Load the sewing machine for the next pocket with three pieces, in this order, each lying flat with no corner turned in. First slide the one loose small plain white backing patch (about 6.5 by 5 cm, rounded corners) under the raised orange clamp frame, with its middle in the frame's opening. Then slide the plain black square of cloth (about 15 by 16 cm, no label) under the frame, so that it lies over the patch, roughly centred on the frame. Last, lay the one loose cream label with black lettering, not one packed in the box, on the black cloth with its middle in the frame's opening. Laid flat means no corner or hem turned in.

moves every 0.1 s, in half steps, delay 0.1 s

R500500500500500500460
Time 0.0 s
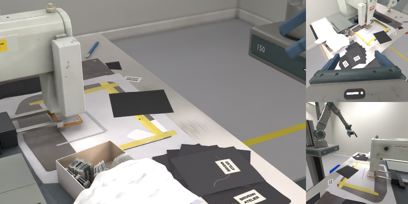C527 R562583473422561511511497599110e605487532

R492506501500502500460
R479514502500504500460
R456530502500506500484
R433546505498510501500
R418560511498512501500
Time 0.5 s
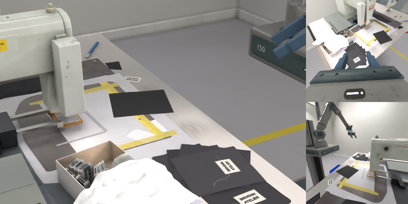C527 R554589474422561514516497599058e603490527

R413566515501514502500
R416570520501514502500
R418572526498514501500
R422572531498512501500
R425574534498514501500
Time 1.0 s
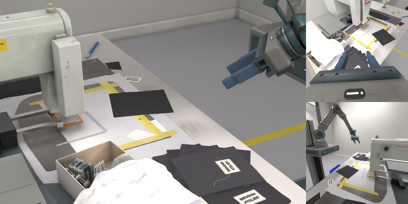C527 R535605478424560523527498596058e595497516

R427576537499514503500
R429576539498514501500
R431576544500516500500
R435576547500516500500
R435578549499514503500
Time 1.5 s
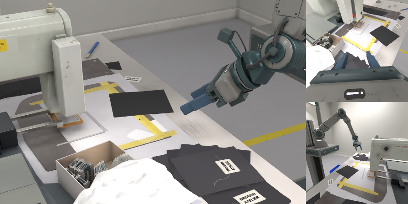C527 R516624488427560533540499592058e584510505

R438576550499512503500
R439576552498512501500
R442574551500512500500
R452562542500512500500
R469544530498508501500
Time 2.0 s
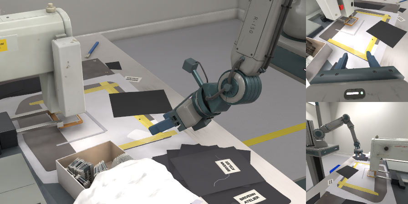C527 R501644501430559541550499586058e572527497

R482522515
R492508507
R498500501500500500500
hold
hold
R498504501
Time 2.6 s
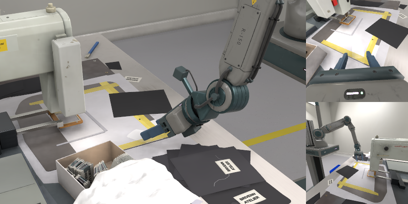C527 R497648504431559543553500585058e567532496

R491510506500502500500
R487516510
R485520512500502500500
R491522510500502500500
R494518507
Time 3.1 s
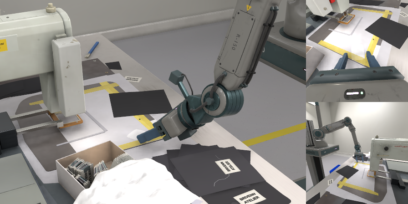C527 R495652506432559544554500584058e566535496

R495512504
hold
R496508501
hold
R498508501499500498488
hold
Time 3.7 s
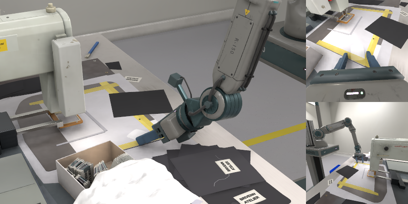C527 R495653506432558544554500584058e565537495

hold
hold
hold
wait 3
R497508503500500500490
hold
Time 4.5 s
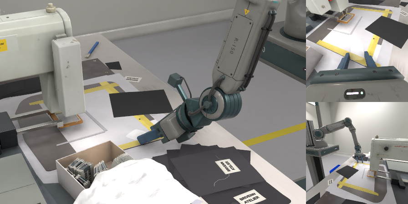C527 R494653506432558544555500584036e565537495

hold
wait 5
R494504507494496500500
R490498513489494504500
R483488522480490510500
R476480533475486514500
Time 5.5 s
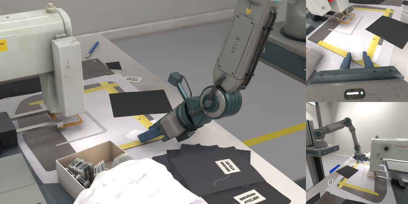C527 R494653507430559541553504585036e566537495

R467480547480480510500
R456486562488476507500
R444492571493474503500
R444496571493472503500
R445498567493470503500
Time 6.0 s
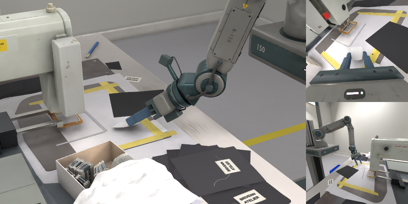C527 R482649522420558518535520592036e557532503

R446500560492472501500
R444500539496480500500
R444502516498488501500
R448506494
R453508489504496500500e490520497
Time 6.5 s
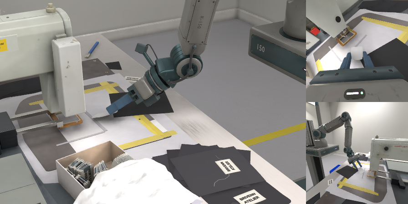C527 R468649532418557501518524595036e541533516

R463508489516494498500
R473508491526490496500
R478506494531486496500
R475508497529482497500
R474508495518478497500e485510510
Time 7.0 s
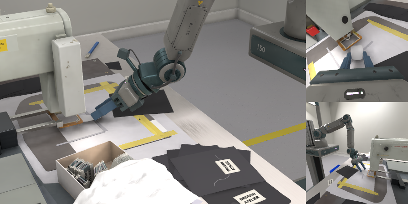C527 R460651530419558505510506599036e543539511

R473510496507472497500e439484580
R476510499502474499500e410468638
R480504499500480500500e410470664
R481498495498486501500e438484627
Re469496568
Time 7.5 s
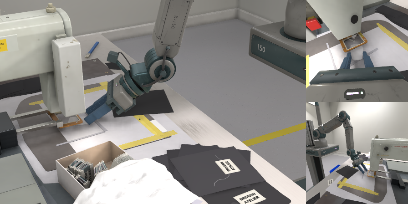C527 R455653529420559493491499600036e527533538

hold
R495498498
R495498498499500503516
hold
R497498488498500501500
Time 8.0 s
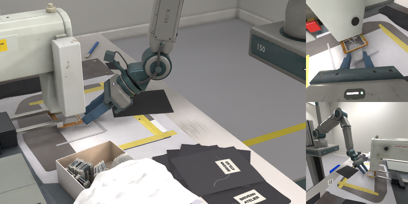C527 R454653530420559492489499599048e526533541

hold
hold
hold
R508490486
R519480488
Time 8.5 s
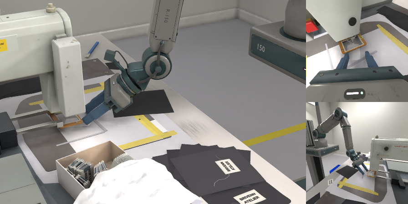C527 R454652531420559492490499599050e526533541

R529472491
R532480505
R522488506
R508496503
R501500502
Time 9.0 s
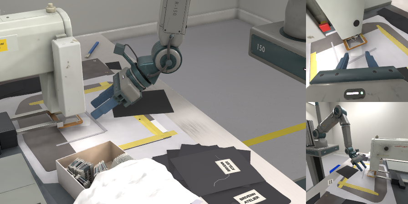C527 R460648529420559491489500599052e529528540

hold
hold
R500500500
R495504498500500500461
R486508492
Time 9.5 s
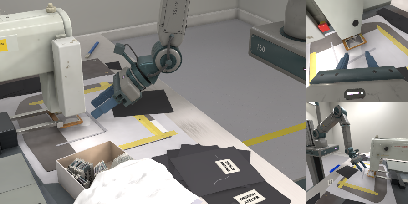C527 R460648530420559491489500599037e529528541

R479516491
R474520489
R477522492
R485520495
R493512498
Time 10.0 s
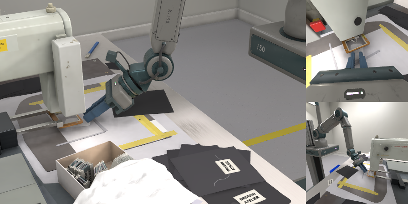C527 R454653527419559491490500599013e526534540

R500508500
hold
hold
R497508499
R495506498499504498500
R493506498
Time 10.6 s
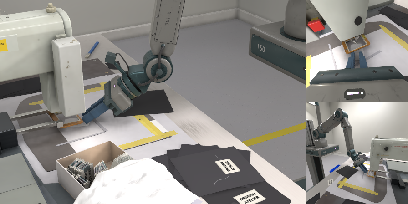C527 R454653527419558492490500599013e526534539

R492506497499504498500
R492506497
R492506497500502500500
hold
hold
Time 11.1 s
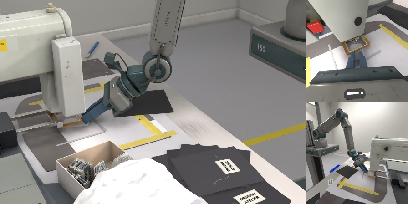C527 R454653527419559494492500600012e526534538

R493506498
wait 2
R495500498
R499492498
R513482499500498500500
R526470501500496500500
